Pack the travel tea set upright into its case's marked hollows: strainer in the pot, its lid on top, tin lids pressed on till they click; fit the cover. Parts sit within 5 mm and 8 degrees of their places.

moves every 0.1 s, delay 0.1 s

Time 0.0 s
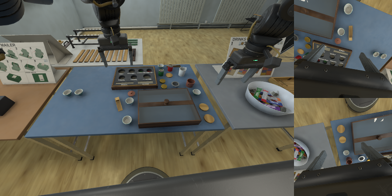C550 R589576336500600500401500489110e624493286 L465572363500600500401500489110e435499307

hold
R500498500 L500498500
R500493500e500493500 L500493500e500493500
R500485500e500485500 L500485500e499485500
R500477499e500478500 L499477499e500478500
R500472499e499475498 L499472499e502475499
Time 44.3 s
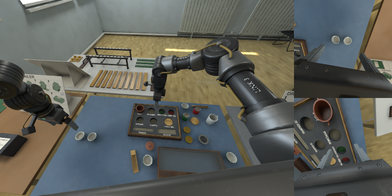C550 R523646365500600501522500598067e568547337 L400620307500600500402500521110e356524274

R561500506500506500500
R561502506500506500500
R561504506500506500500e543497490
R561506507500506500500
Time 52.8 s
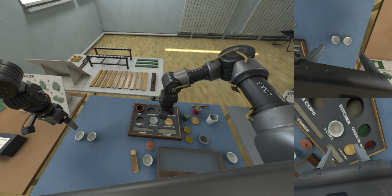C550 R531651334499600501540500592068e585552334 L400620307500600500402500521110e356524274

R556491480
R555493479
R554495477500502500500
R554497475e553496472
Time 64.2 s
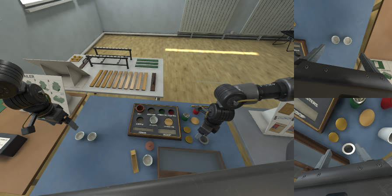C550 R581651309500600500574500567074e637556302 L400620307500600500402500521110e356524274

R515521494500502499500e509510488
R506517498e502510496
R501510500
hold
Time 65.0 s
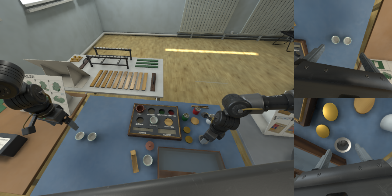C550 R587659306501600500576499565074e639560299 L400620307500600500402500521110e356524275

R499504500
R499509500
R499514500
R500515501
R500512500
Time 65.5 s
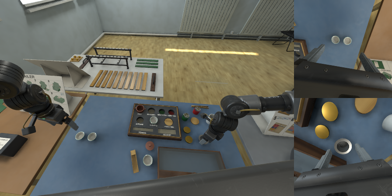C550 R586663307501600500576499565074e638563300 L400620307500600500402500521110e356524275

R500507500
R500503499
R500501500
hold
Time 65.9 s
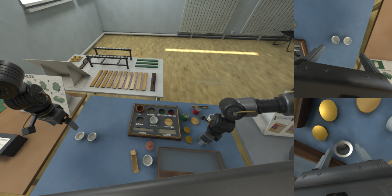C550 R586666306501600500576499565074e638564300 L400620307500600500402500521110e356524275

R500500500500500501480
R500500500
hold
hold
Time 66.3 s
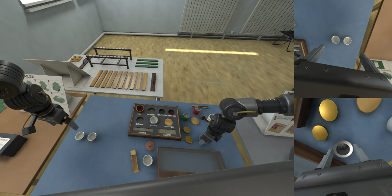C550 R586666306500600500576500565058e638564299 L400620307500600500402500521110e356524274

hold
R500500500500500500495
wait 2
R500493500
R497485501
R488477507
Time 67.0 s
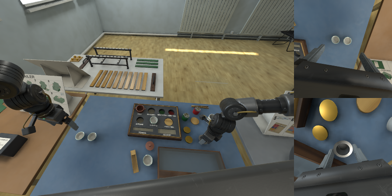C550 R586665307500600500576500565058e638562299 L400620307500600500402500521110e356524274

R476474513
R463474520e467483539
R454476525
R451479527
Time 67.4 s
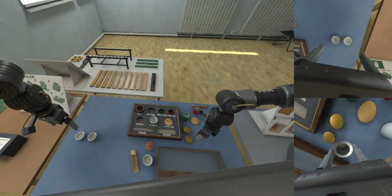C550 R576655312500600500576500565058e627556312 L400620307500600500402500521110e356524275

R449482528500501500500
R449485527
R448486528500501500500
R448487528
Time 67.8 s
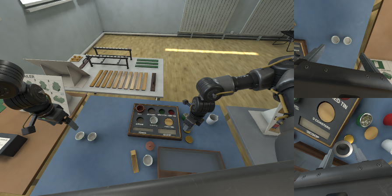C550 R556648323500600500576500565058e608552326 L400620307500600500402500521110e356524275

R448488529
R447489529e447491519
R448490529501501500500e448490516
R448492528
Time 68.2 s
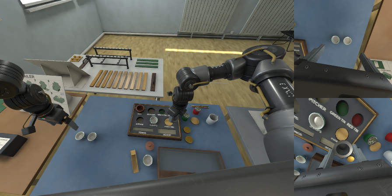C550 R536644334501600499577500564058e588549333 L400621307500600500402500521110e356524275

R448493528
R448494528e446487507
R448495529e441487503
R447497530e441492500
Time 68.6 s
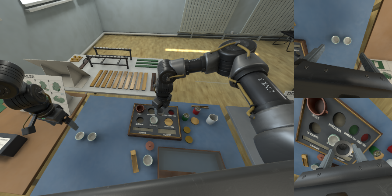C550 R515641346501600500577500564058e566545336 L400621307500600500402500521110e356524275

R447500529500501501500
R450502528
R455508525501501500500
R465514519
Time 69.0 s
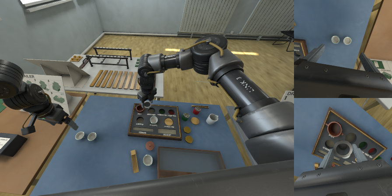C550 R495641357500600499578500563058e543547335 L400620307500600500402500521110e356524274

R476518513
R489518507
R497515503
R501509500
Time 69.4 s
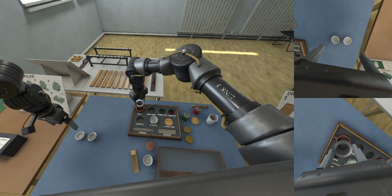C550 R486647362501600500578500563058e534553332 L400620307500600500402500521110e356524274

hold
hold
hold
hold
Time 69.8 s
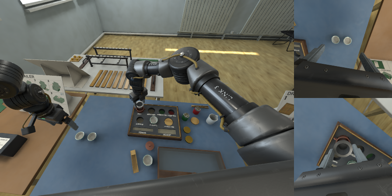C550 R486649362500600500578500563058e534553332 L400620307500600500402500521110e356524274

hold
hold
hold
R501504500
R502509500
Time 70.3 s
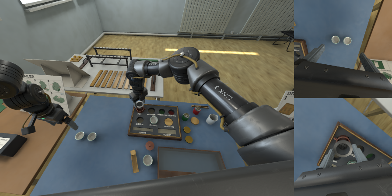C550 R486649362500600500578499563058e534554332 L400620307500600500402500521110e356524274

R502515500
R501518500
R500518499
R500515500
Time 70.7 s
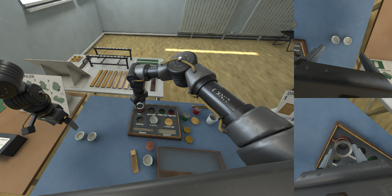C550 R487656362500600500578500563058e533558332 L400620307500600500402500521110e356524274

R500511500
R500507500
hold
hold
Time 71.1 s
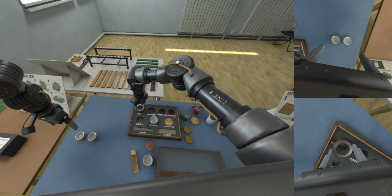C550 R487659362500600500578499563058e532561331 L400620307500600500402500521110e356524274

hold
R500500500500500500510
hold
hold
hold
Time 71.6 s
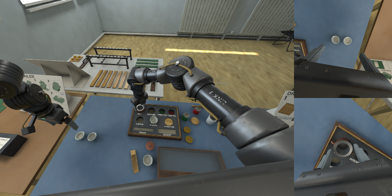C550 R487659362500600500578499563068e532561331 L400620307500600500402500521110e356524274

R500498499
R500493499
R501486498500500500460
R503482490
R506481479
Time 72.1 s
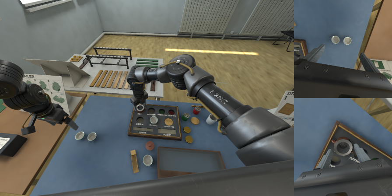C550 R487655361500600500578499563068e534557332 L400620307500600500402500521110e356524274

R511484463
R514487452
R516493445
R515496443
